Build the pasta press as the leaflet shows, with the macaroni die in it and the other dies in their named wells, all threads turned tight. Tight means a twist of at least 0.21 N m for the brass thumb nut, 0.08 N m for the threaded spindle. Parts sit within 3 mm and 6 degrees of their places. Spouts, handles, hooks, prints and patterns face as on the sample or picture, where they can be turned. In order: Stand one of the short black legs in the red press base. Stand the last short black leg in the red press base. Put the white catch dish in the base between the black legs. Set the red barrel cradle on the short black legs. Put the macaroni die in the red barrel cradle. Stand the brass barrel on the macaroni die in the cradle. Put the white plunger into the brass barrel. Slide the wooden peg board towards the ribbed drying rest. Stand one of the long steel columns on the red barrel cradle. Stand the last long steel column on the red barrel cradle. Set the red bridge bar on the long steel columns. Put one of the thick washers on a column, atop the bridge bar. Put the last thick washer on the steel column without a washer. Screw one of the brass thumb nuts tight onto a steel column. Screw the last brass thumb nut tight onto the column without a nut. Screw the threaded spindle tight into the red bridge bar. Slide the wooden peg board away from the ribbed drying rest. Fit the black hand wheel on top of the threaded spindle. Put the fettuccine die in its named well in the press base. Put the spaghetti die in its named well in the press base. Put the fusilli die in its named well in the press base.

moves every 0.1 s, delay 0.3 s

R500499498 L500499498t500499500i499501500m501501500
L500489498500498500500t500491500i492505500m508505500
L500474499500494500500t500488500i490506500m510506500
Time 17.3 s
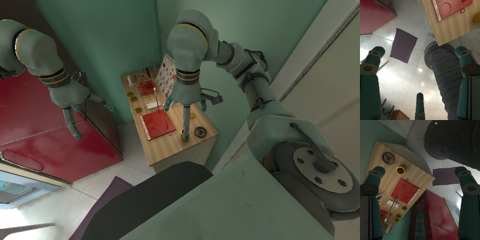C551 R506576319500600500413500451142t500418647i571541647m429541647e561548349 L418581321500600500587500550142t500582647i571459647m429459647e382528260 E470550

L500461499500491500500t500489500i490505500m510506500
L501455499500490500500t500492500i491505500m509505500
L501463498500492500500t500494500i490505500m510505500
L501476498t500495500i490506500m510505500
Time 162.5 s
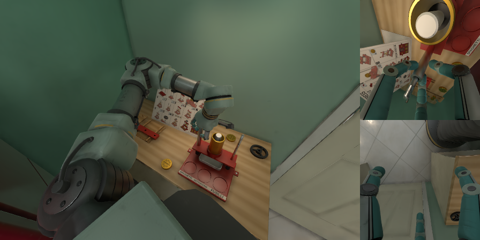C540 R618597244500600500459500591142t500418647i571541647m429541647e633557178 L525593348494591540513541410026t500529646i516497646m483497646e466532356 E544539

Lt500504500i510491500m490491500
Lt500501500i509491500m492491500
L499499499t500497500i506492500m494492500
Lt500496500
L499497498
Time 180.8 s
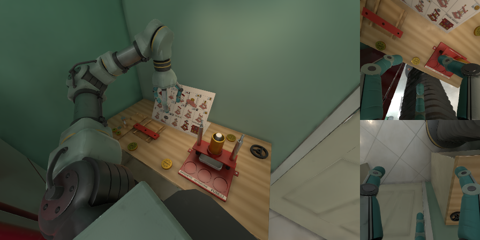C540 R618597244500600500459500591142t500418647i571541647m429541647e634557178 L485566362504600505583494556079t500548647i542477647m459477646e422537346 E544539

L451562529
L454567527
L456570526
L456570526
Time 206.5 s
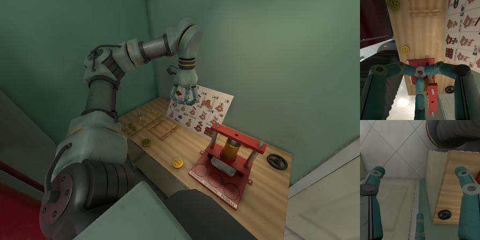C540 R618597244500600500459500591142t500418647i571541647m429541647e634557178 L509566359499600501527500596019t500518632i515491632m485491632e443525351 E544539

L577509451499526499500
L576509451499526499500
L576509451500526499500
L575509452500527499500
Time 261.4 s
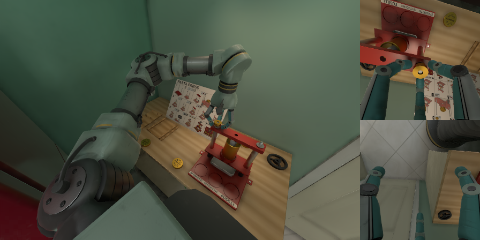C540 R618597244500600500459500591142t500418647i571541647m429541647e633557178 L542580344500600500401500488037t500527646i523487647m477487647e472530355 E544539

hold
L499499500500502499500t500496500i496502500m504502500
L499499500500505499500i495502500m505503500e500496499
L499499500500515500500t500495500i495502500m505503500
L498498499500527500500t500498500i496502500
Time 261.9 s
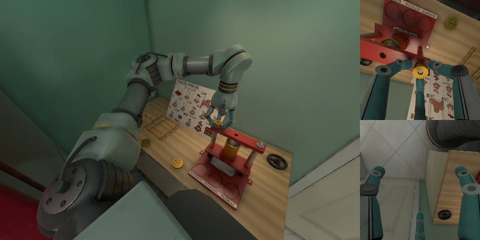C540 R618597244500600500459500591142t500418647i571541647m429541647e633557178 L541580344500600500402500483037t500527646i523487647m477487647e472530355 E544539

L499498499500543500500t500495498i493504497m507504496
L498499499500557500500t500489495i487508493m515507492
L498499499500566500500t500486494i483511490m520509489
L498498499501570500500t500490495i487509492m516506492
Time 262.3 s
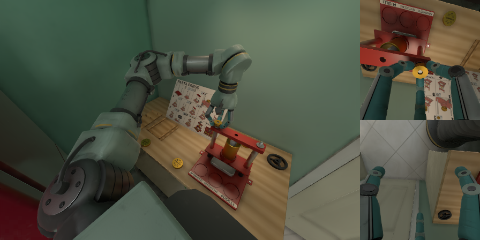C540 R618597244500600500459500591142t500418647i571541647m429541647e633557178 L541580344500600500400500501028t500523647i518489647m480490647e472528354 E544539

L498498499501572500500t500491496
L498498499501572500500i488509493
L498498499500573500500t500490496i487510493m517506492
L498498500500573500500t500491496i488509493m516505492
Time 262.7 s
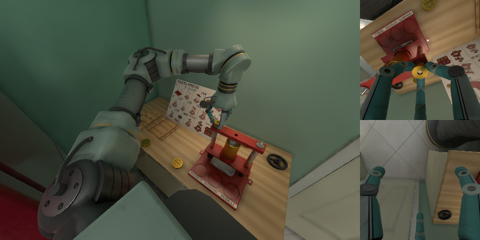C540 R618597244500600500459500591142t500418647i571541647m429541647e633557178 L541580344500600500424500565025t500521645i517489646m481491646e471526354 E544539

L498498500500573500500t500489495i486510492m519506491
L498498500500573500500t500488494i484511490m521507489
L498498500500573500500t500486494i482512489m523508488
L498498500500573499500
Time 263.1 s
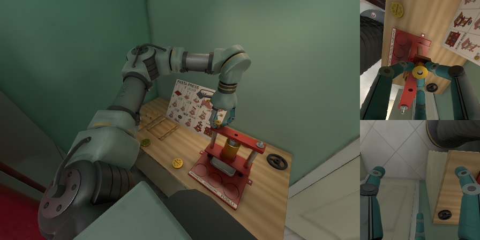C540 R618597244500600500459500591142t500418647i571541647m429541647e633557178 L541580344500600500493500600025t500521645i517489646m481491646e471523353 E544539

L498498501500572499500
L498498501501572499500
L498498501501573500500
L499498501501573500500
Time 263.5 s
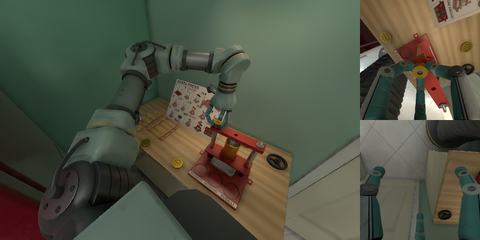C540 R618597244500600500459500591142t500418647i571541647m429541647e633557178 L541580344500600499566500575024t500520645i517489646m482491646e470521352 E544539

L499498501501573500500
L499498501500573499500
L499498501500573499500
L500498501500573500500
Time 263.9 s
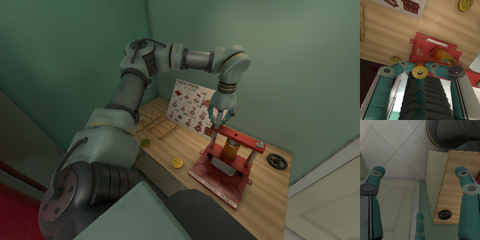C540 R618597244500600500459500591142t500418647i571541647m429541647e633557178 L541580345500600500600500505024t500521646i517489646m482491646e470519352 E544539

L500498501501573500500t500486493m523507488
L500498501501572499500
L500498500501572499500
L500498500501573499500
